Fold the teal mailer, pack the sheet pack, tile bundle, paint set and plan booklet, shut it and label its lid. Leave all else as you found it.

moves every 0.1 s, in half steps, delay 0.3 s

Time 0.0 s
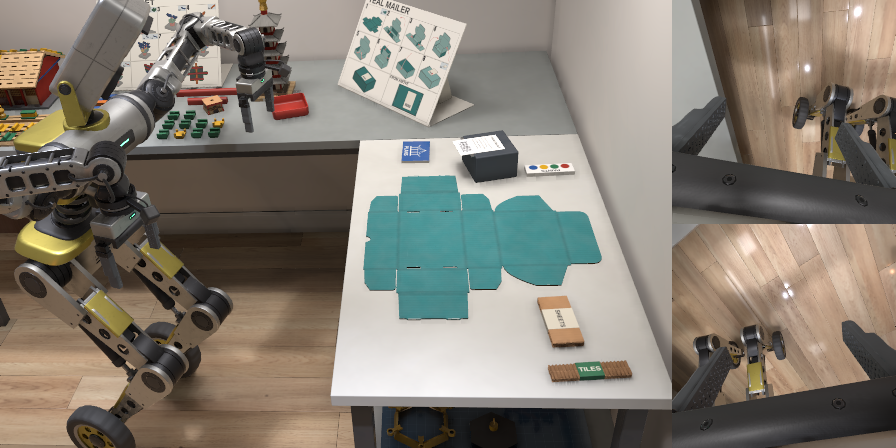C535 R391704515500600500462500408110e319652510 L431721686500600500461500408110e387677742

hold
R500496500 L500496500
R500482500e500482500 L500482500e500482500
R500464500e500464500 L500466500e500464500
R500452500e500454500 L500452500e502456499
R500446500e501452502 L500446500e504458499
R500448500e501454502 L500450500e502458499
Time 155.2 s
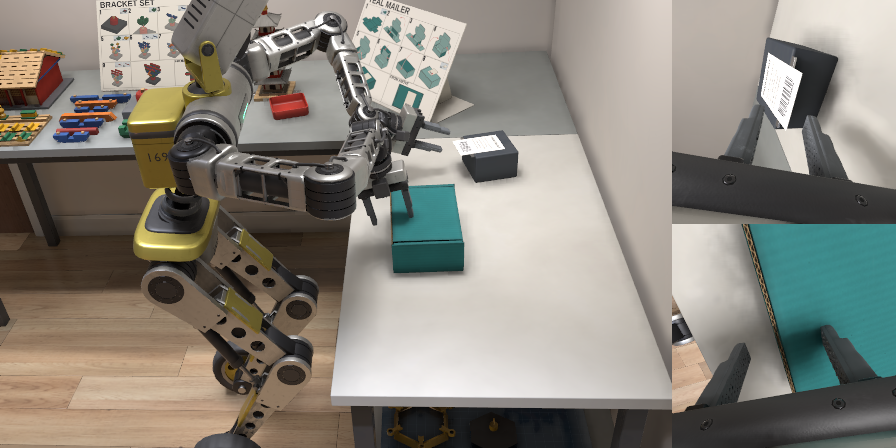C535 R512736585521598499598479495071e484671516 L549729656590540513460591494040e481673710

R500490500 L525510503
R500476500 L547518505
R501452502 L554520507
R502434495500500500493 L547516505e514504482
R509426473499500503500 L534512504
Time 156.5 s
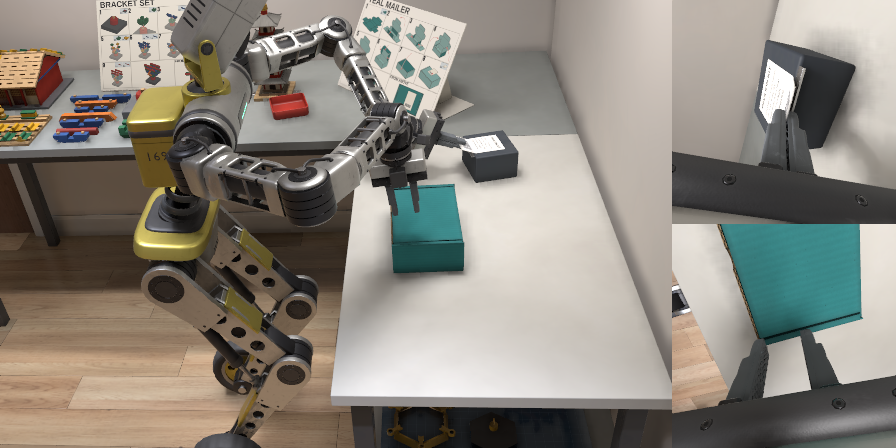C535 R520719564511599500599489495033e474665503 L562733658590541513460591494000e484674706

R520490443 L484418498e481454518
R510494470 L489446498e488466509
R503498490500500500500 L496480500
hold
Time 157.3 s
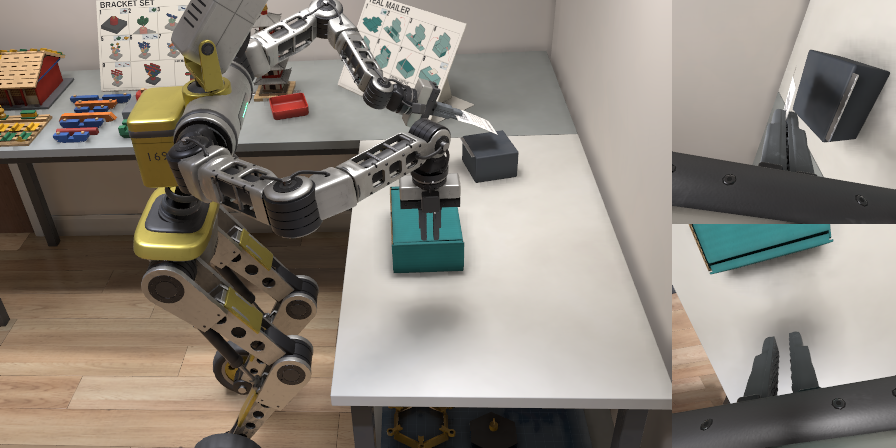C535 R528716539500600500600500495012e469665498 L559712657590541513460591494000e480663710

L498500501
R501500502
hold
hold
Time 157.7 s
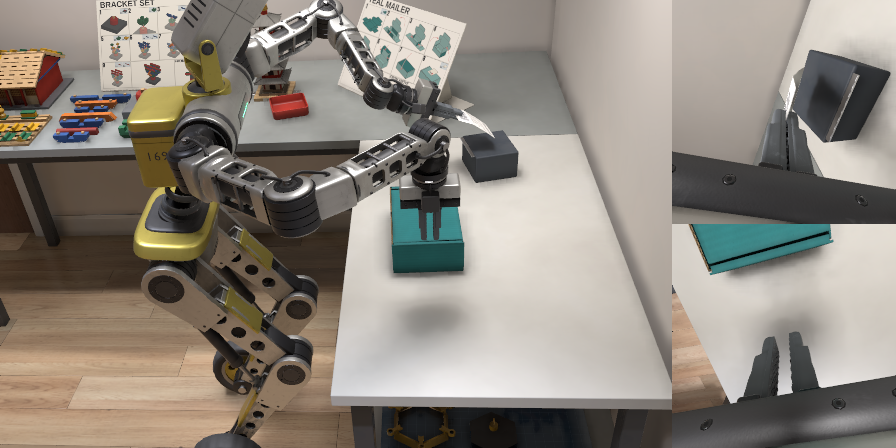C535 R528716540500600500600500495012e469666498 L559712657590540513460591494000e480663710

hold
L486500471500502500500
L471500438500504500500
L458498409500508500500
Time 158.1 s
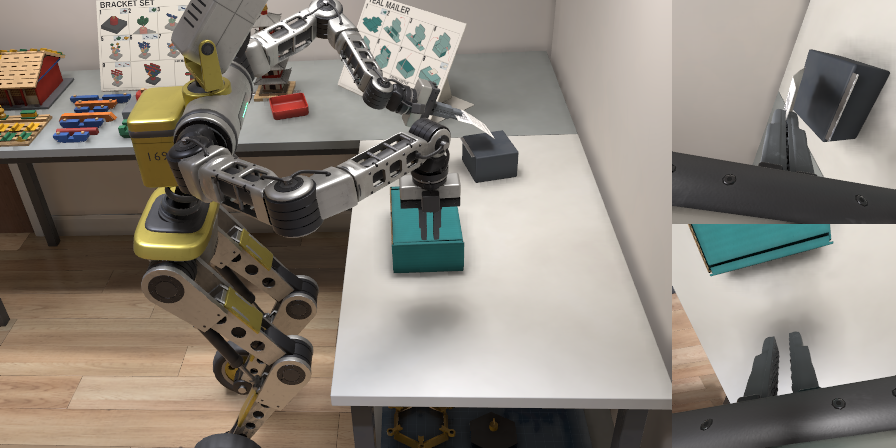C535 R528716540500600500600500495012e469666498 L559712657590540513460591494000e480663710

L450496395500508500500e540494437
L448494389500510500500e541490424
L448492389500510500500e538494421
L448488389500510500500e534496416
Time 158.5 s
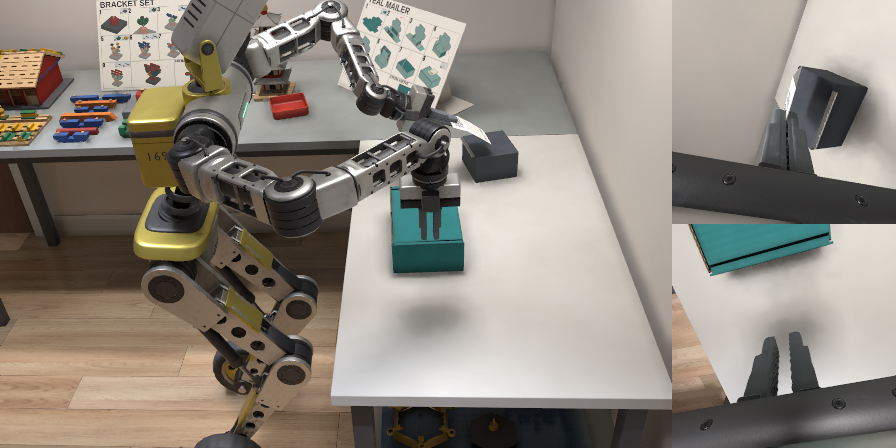C535 R528716540500600500600500495012e469665498 L554712646591540511460591495000e484664705

L448486389501510502500e529496409
L447482387500510500500e524496407
L447480387500510500500e517498401
L447484387500510500500e511498401
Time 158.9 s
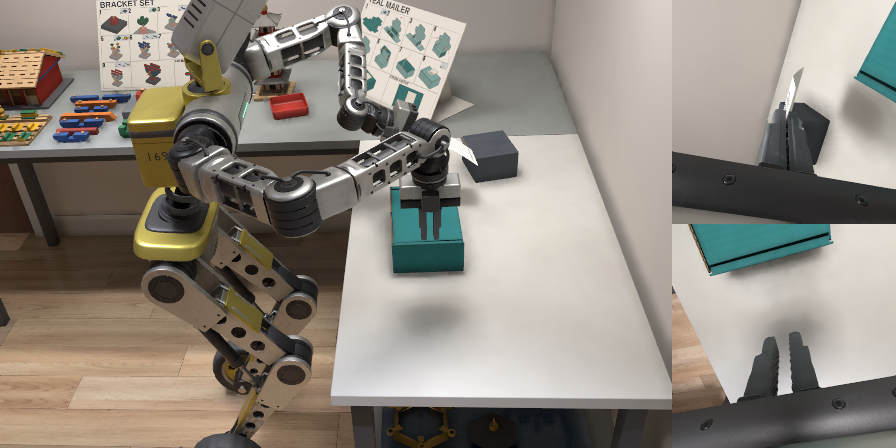C535 R528716540500600500600500495012e469666498 L543710623591540504460591498000e492662688

L449492391500508500500e504502400
L454516404498506501500
R501500504 L463542422
R508506525 L478554455
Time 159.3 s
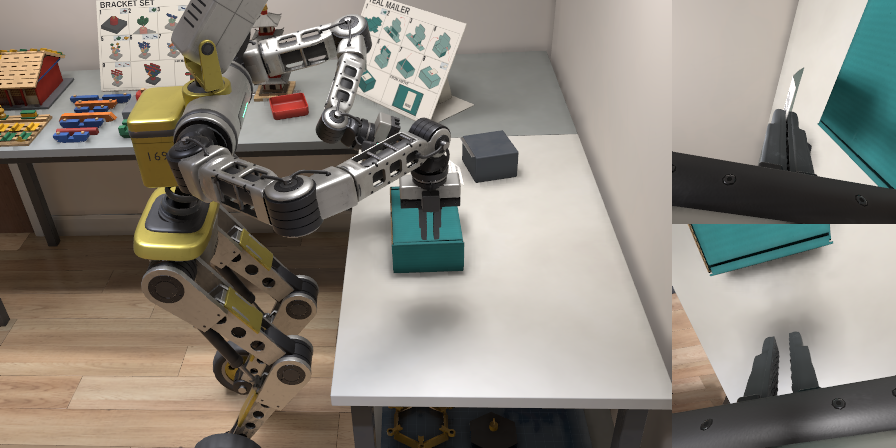C535 R528716540500600500600500495012e469665498 L531706598591541498459591502000e496662667

R514514552 L492552484
R521516580 L500544500
R526514595e553498563 L501536502
R529510602e555494575 L494534500
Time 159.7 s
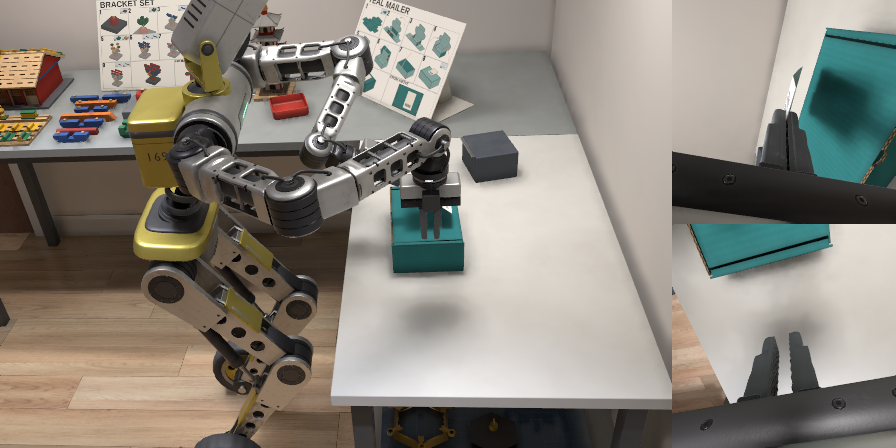C535 R529717542500600500600500495012e470666499 L524713582591541495459591502000e496668649

R528504605500502500500e550498579 L486536501
R528508605e545504583 L484536502
R525516596e538506580 L486536501
R517532564 L491532499
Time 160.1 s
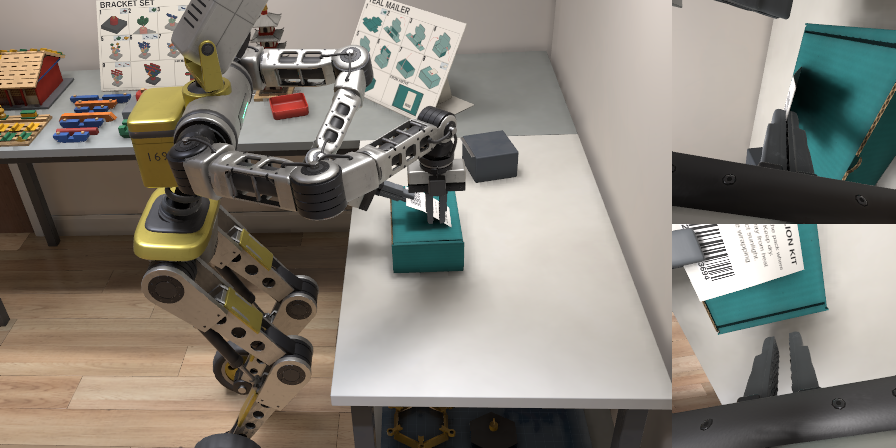C535 R534720561500600500600500495012e481666512 L523722582591541495459591502000e496673648

R508538531 L494526500
R504528509 L497514499
L498506501
hold
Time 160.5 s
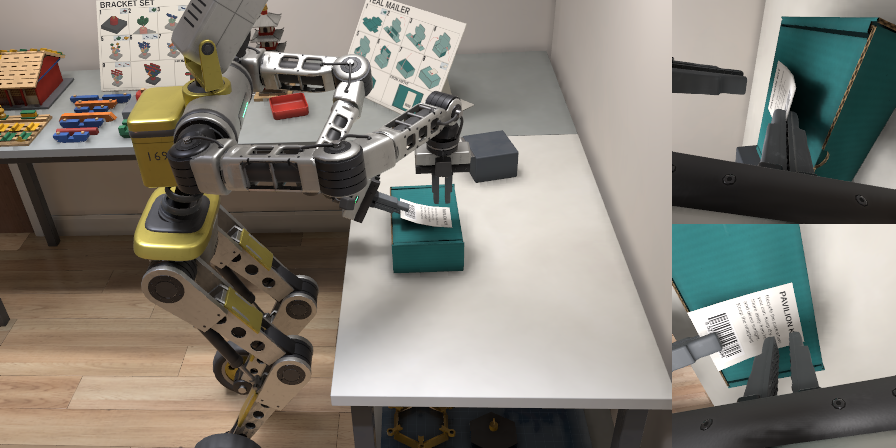C535 R539723580500600500600500495012e489667528 L520729582591541495459591502000e495677646

hold
hold
R500500500
R500512500
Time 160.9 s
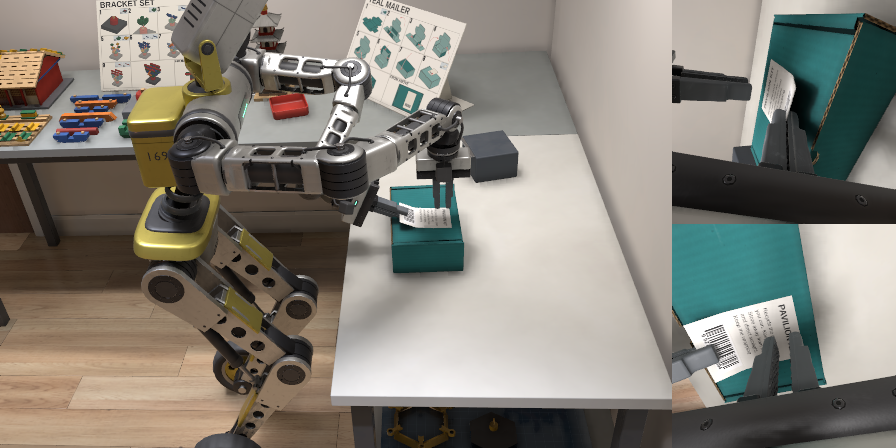C535 R539727581500600500600500495012e489669529 L520731582591541495459591502000e495679646

R500536500
R500546500
R500540500
R500524500 L500498500502500499513
L500498500
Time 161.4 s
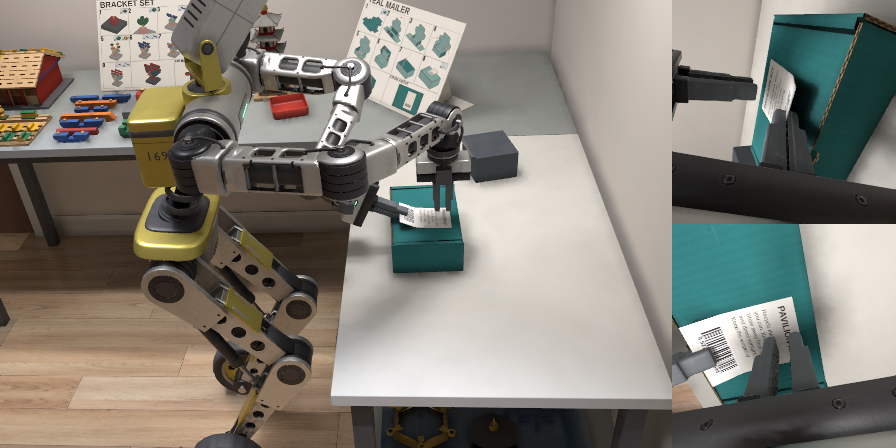C535 R539730581500600500600500495012e489671529 L520731582591541495459591502000e495679646

L487490501500500500500
L465478503
R500512500 L456466515e502478499
Re503502501 L467456537
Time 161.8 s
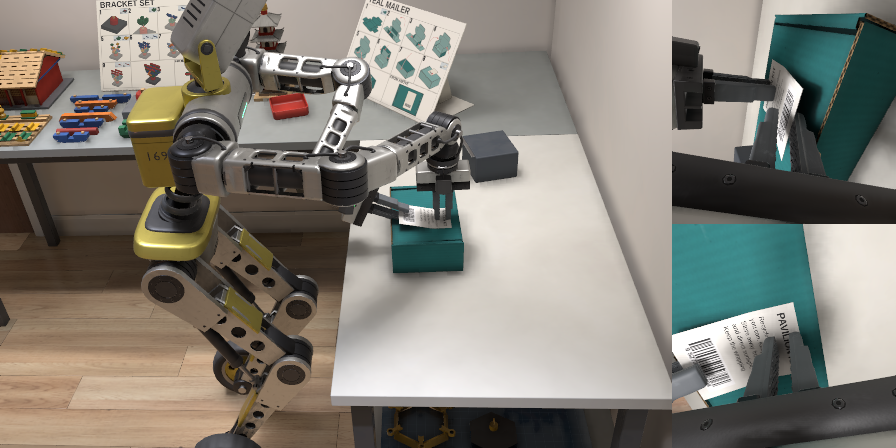C535 R539734581500600500600500495012e489673529 L520731582591541495460591503013e495678645

R500506500 L489454565500500500508
R500496500 L508462587
R483490500 L518476600500498500516
R449486503 L523478603
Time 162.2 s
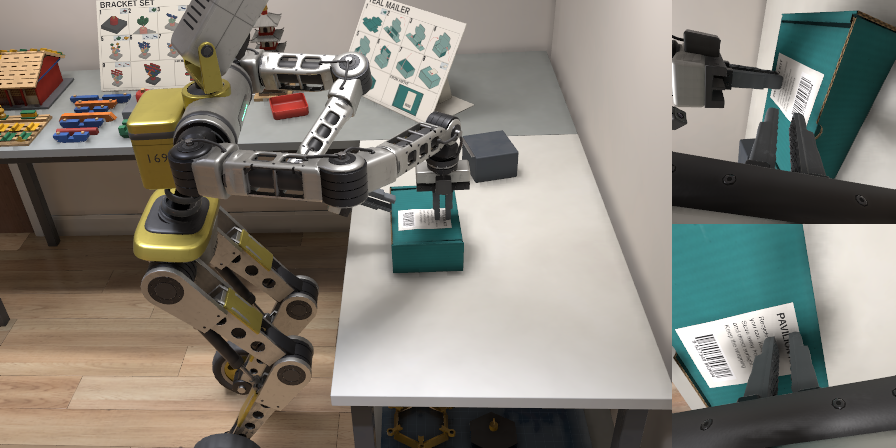C535 R539734581501600500600499495012e489673529 L512724586591541495459591503013e495674647

R443500503 L520478602502500499517
R467522502 L520480602
R488522503 L523482603500500500506
R497496499 L524484600e454470619
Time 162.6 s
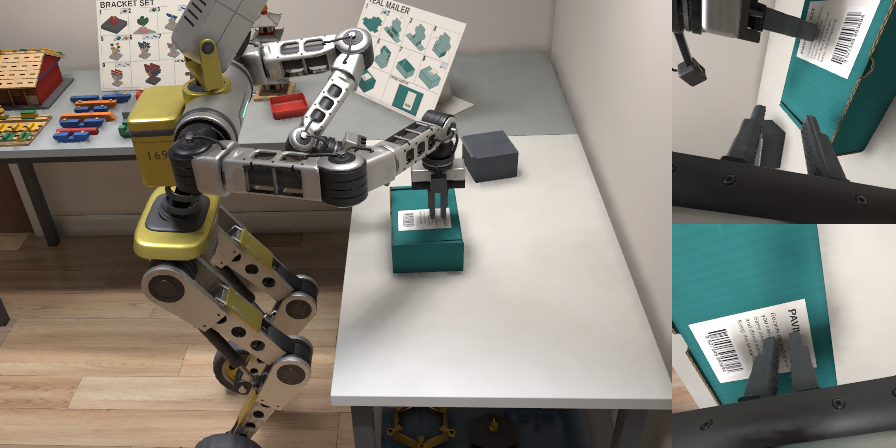C535 R535733581500600500600500495012e488672526 L515717606591541495459591502037e497667667

R479488502e497486493 L522486588e448474604
R449484503 L516490569e453484583
R443498503 L510492543
R466520500 L505498517
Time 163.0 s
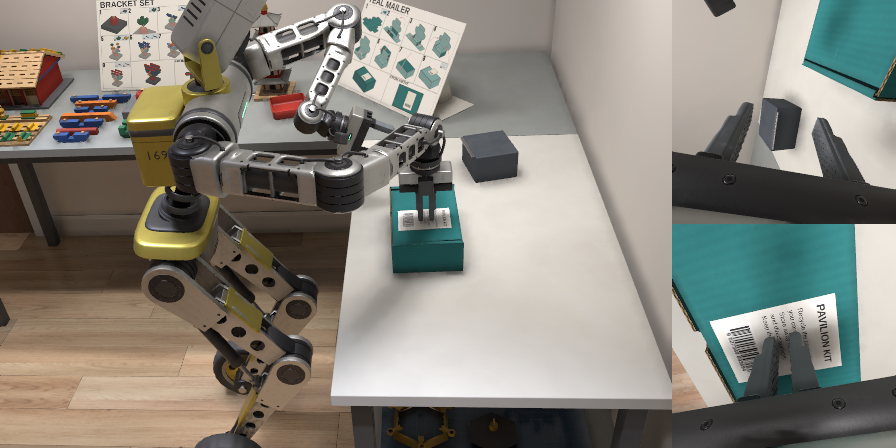C535 R530735582500600500600500495012e487673524 L519713628591541495459591502060e490660692

R489528500
hold
hold
hold
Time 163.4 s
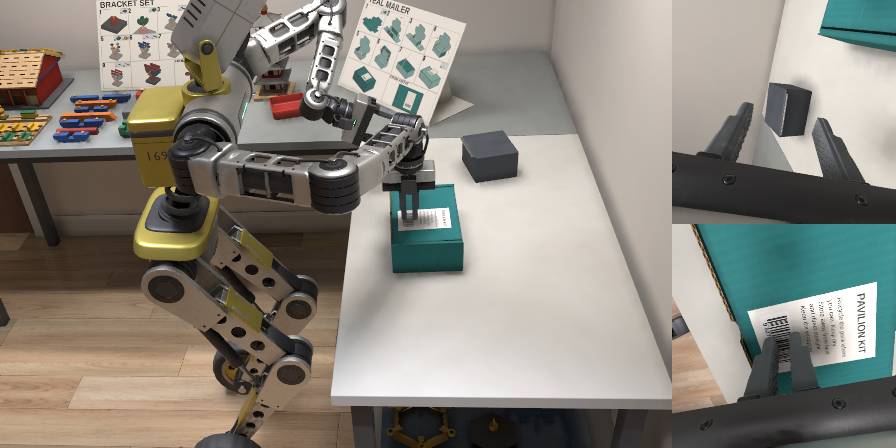C535 R521735582500600500600500495012e485671520 L521712638591541495459591502060e483658705

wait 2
L502500499
hold
L503500501
L503500501
hold
R500508500
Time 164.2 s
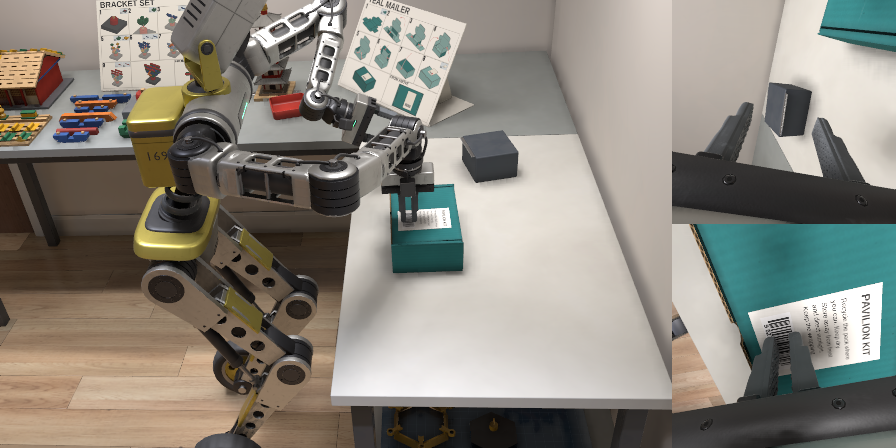C535 R521735582501600500600499495012e485672520 L521712638591541495460591502060e483658704

R500492500
R500470500
R500442500
R500428494500500500510
R494432462
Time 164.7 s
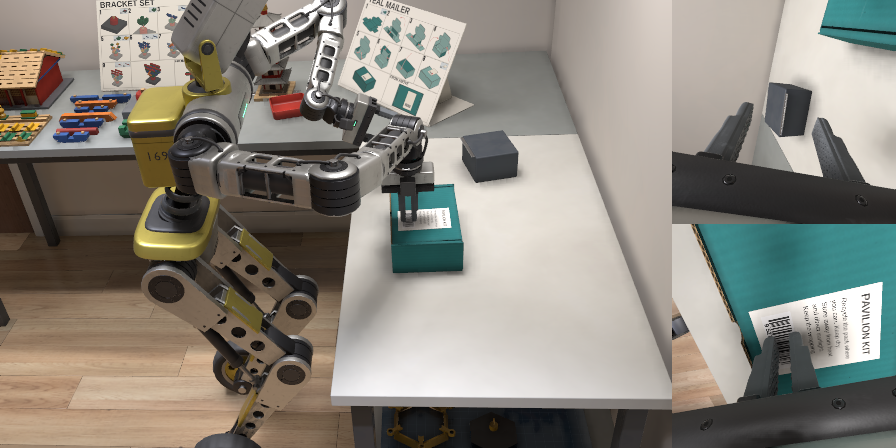C535 R521734582500600500600500495012e485672520 L522712638591541495459591502060e483658705

R487446423500500500517e462472442
R480476394 L499500498
R477504380500500500516
R476514374
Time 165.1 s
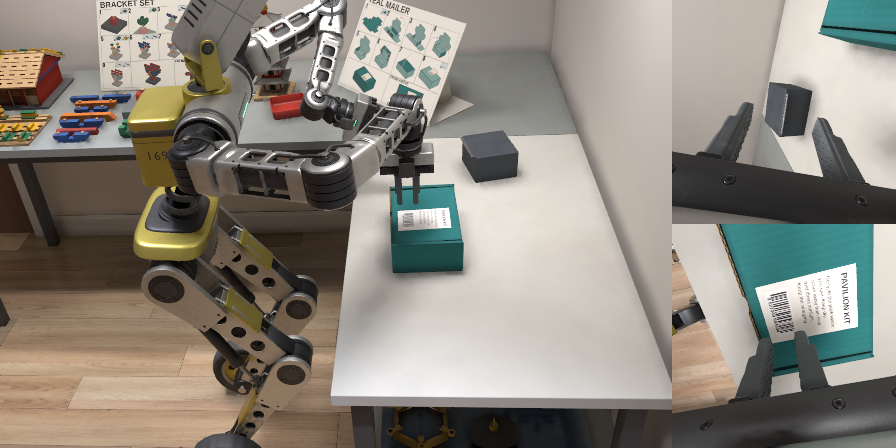C535 R520720577500600500600500495036e483666517 L522712638591541495460591502060e483658705

R477506376498500501506
R481498398e436504448
R487496428e455496468
R494496464
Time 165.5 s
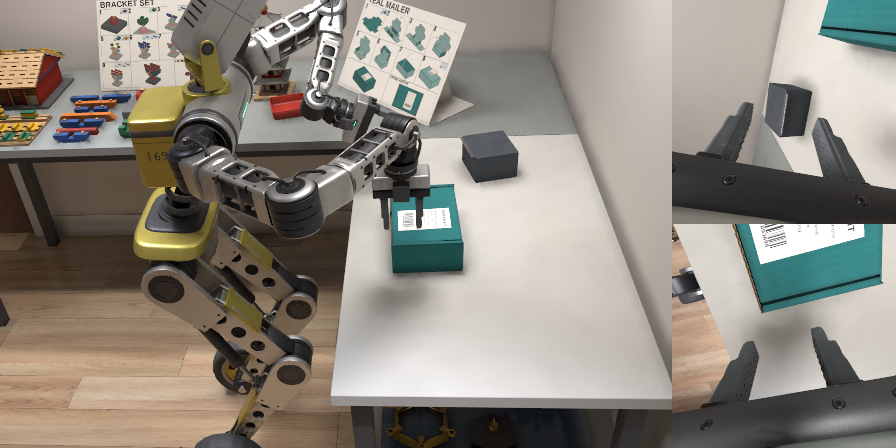C535 R515720551501600501600499494060e470666499 L522712638591541495459591502060e483658705

hold
hold
hold
hold
